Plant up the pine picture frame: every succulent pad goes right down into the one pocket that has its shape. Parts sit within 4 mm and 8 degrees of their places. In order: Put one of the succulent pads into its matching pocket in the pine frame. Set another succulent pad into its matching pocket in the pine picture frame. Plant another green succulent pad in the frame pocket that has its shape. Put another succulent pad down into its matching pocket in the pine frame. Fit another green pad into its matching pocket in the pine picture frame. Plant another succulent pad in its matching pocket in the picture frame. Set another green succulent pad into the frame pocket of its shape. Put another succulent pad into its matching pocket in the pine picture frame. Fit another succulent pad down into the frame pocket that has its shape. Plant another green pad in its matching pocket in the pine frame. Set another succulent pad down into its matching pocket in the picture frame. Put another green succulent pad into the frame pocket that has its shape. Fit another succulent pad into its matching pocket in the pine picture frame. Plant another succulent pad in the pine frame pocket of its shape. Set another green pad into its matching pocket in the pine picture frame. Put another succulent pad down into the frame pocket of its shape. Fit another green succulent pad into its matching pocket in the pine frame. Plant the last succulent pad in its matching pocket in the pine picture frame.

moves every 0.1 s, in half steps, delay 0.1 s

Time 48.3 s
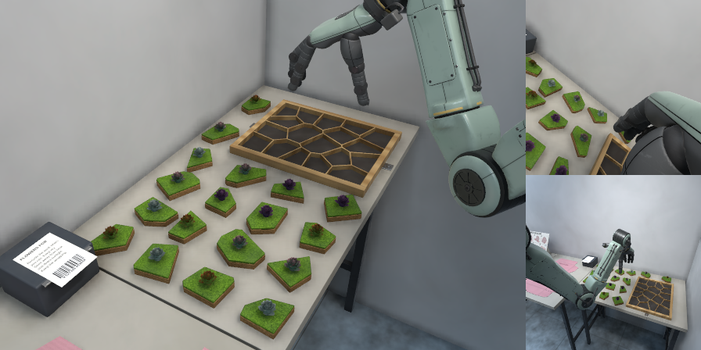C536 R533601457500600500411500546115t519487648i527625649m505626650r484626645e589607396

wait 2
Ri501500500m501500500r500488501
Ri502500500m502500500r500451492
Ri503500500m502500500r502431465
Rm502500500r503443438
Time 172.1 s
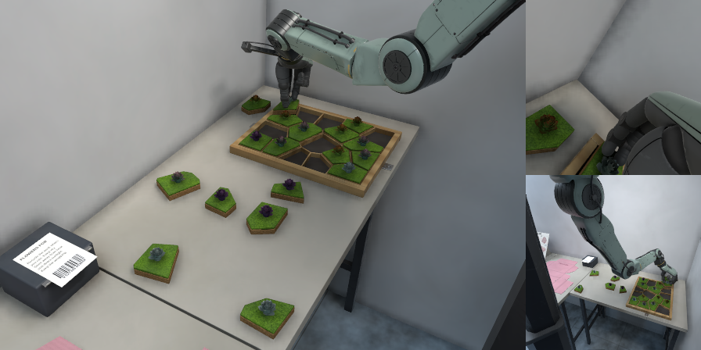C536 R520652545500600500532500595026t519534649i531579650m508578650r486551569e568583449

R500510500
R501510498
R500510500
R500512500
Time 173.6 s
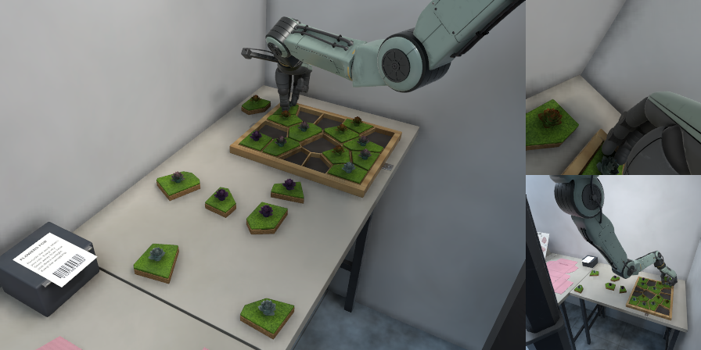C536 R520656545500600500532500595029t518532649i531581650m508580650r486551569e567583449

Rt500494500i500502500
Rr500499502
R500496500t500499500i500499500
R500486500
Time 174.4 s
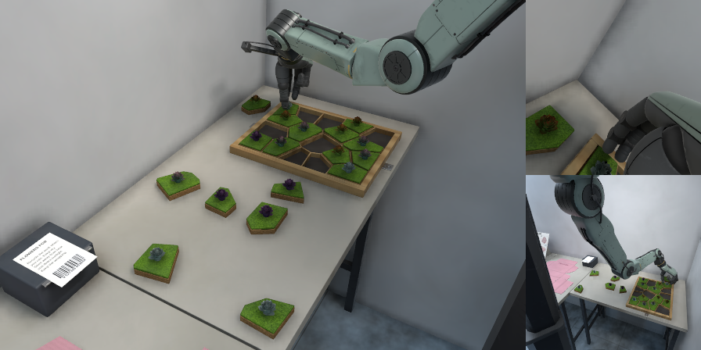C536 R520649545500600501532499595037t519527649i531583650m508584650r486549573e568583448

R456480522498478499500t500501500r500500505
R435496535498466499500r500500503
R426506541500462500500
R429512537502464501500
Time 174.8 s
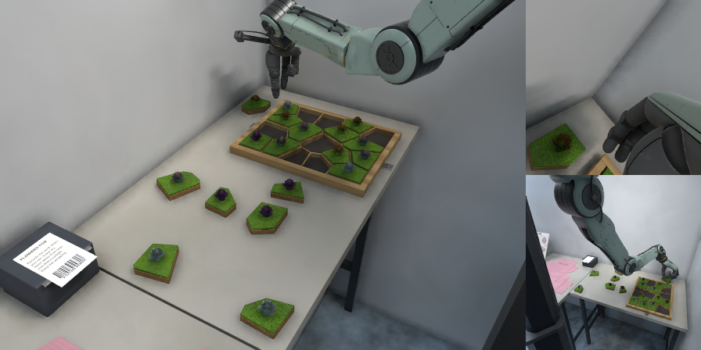C536 R509646551501600500512500599037t519528649i531584650m508584650r487549579e562577456

R444512527501472502500
R466510515501482502500
R486506506
R498504501499498502500
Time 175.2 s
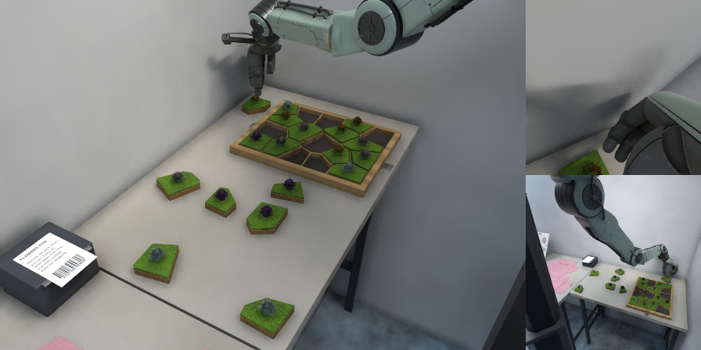C536 R498649556501600500494500600036t519528649i531584650m508584650r487549579e557570462

R500502500
hold
R500500500
R500504500t500499500i500502500m500502500
R500512500
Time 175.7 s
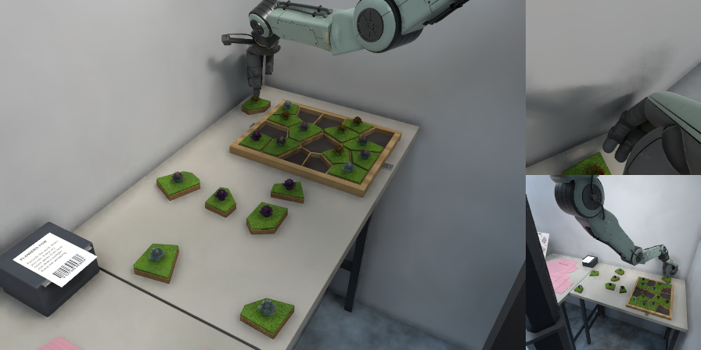C536 R498649557500600500494500600037t519528649i531584650m508584650r487549579e557570462

R500524500
R499532502
R499534502
R500526500
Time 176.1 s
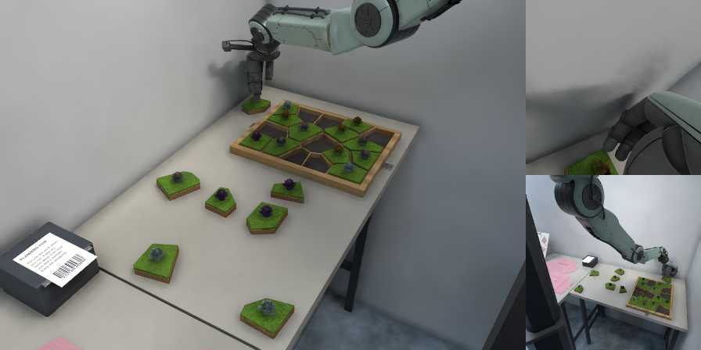C536 R498655557500600500494500600039t519527649i531586650m508586650r487549579e555566465

R500516500
hold
hold
hold
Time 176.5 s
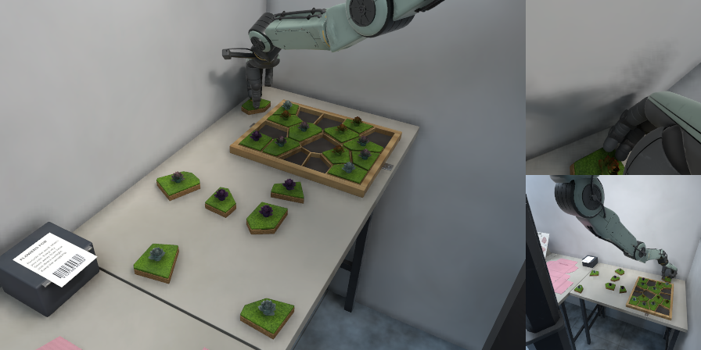C536 R498658557500600500494500600039t519527649i531586650m508586650r487549579e554565466

hold
Rt500504500i500498500m500497500
Rt500506500i500496500m500495500
Rt500506500i500496500m500495500
Rt500505500i500496500m500495500
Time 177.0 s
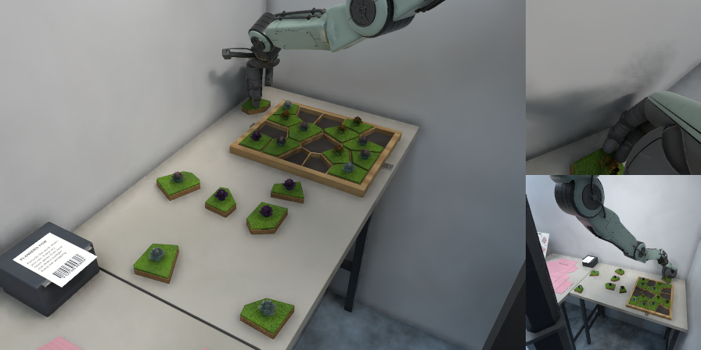C536 R498658557500600500494500600030t519532649i531582650m508581650r487549579e554565466

Rt500505500i500496500m500495500
Rt500500499i500496501m500500499
Rt500502499i499500500m500498499
Rt501506498i499499499m500497499r500500499
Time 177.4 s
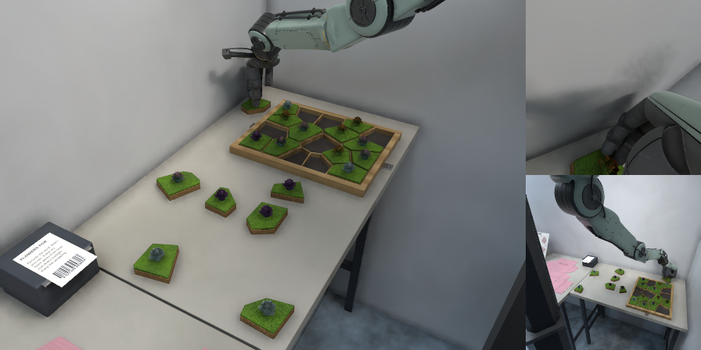C536 R498658557500600500494500600027t519533649i531580650m508579650r487549579e554565466

Rr500500496
hold
R500496500t500505499r500500496
R500488500r500501497
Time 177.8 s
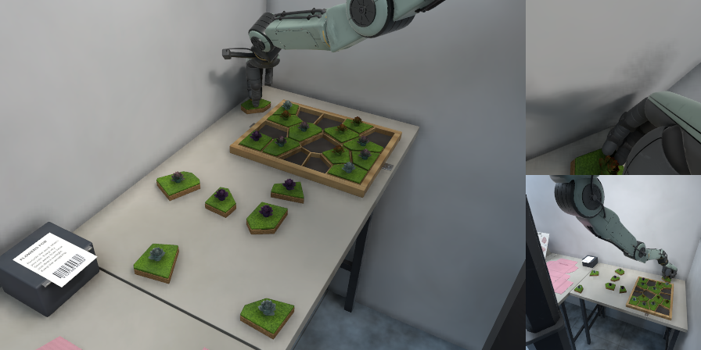C536 R498657557500600500494500600026t520534648i531580650m508579650r487549575e554565466

R500476500
R502462501
R507452498
R517452491t499505499r500500499
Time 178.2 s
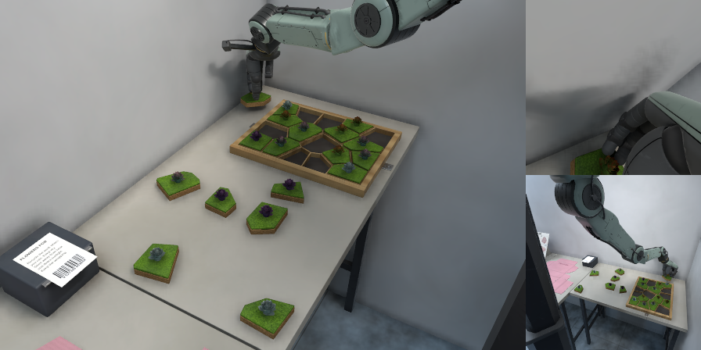C536 R499650557500600500494500600026t520534648i531580650m508579650r487550573e557570462

R532458482t499506499i500497500m500496499r500501498
R547470474r500501498
R559482469r500501498
R574490461
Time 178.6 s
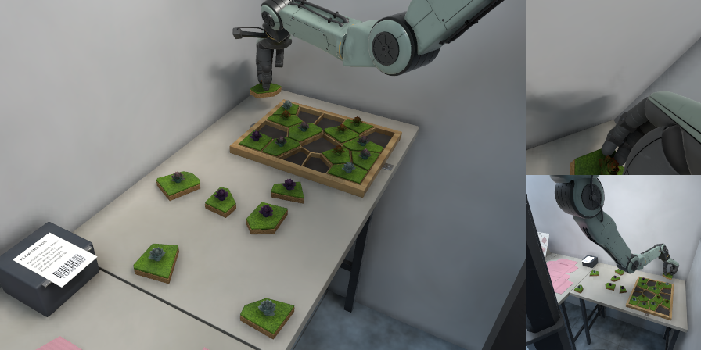C536 R510642550500600500494500600026t519534649i531579650m509579650r487551571e567580453

R588498455r500500499
R598502450
R606502446
R606502446
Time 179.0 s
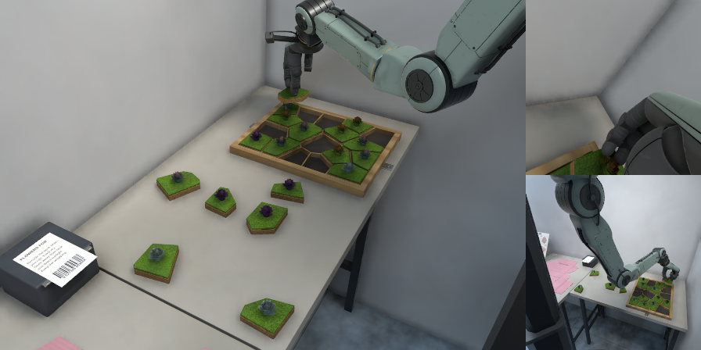C536 R529642540499600500494500600026t519534649i531579650m509579650r487551570e582591438

R596502451
R576506462
R549514475
R529522488
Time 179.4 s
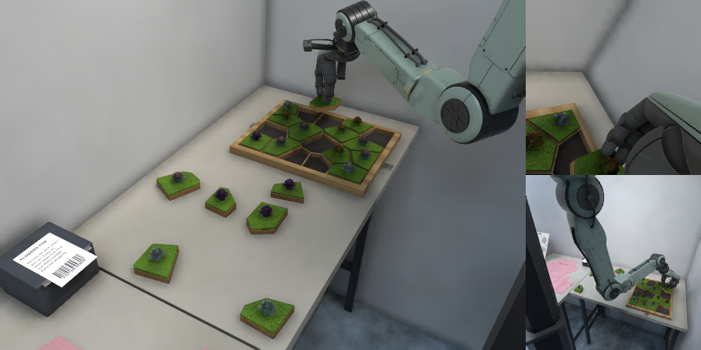C536 R546643532499600500494500600026t519534649i531579650m509579650r487551570e592596426

R512530495
R502532499501502498500
R501526498
R500514500
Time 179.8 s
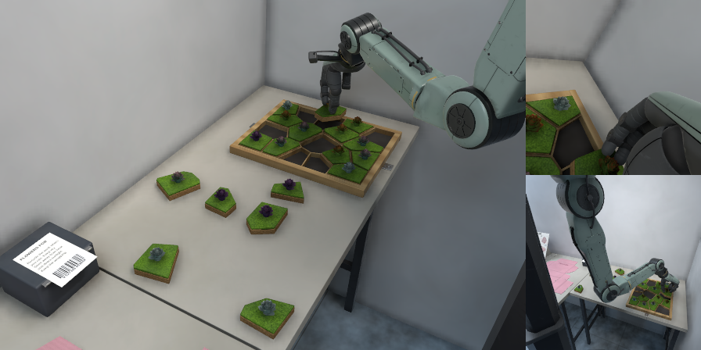C536 R547649531500600500495500600026t519534649i531579650m509579650r487551570e592596424

R500506500
hold
hold
R500500500500498500500
R501500498500492500500
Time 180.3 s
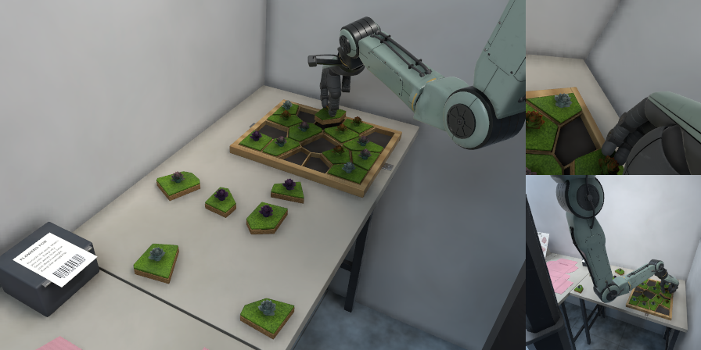C536 R547650531500600500494500600026t519534649i531579650m509579650r487551570e593596424

R501504498500484500500
R501508498
R501510498500496500500
R498510499
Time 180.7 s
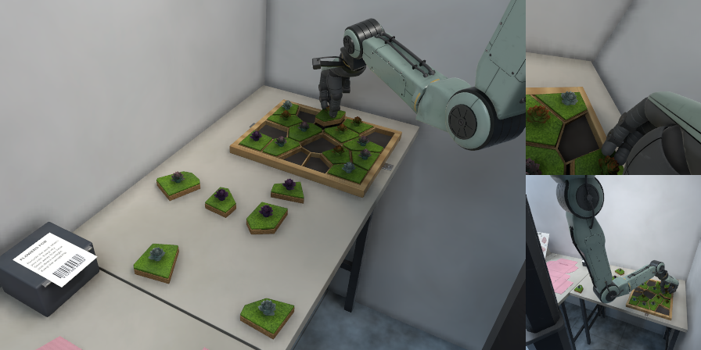C536 R547651531500600500487500599026t519534649i531579650m509579650r487551570e593596424

R500510500
R500510500
R500510500
R500510500
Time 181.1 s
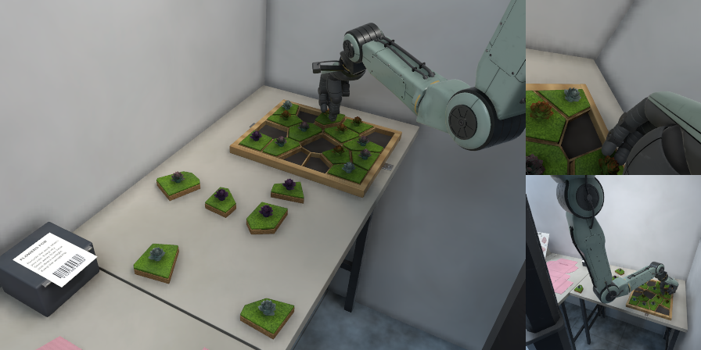C536 R547654531501600500486500599026t519534649i531579650m509579650r487551570e593596424

R500510500
R500510500
hold
hold
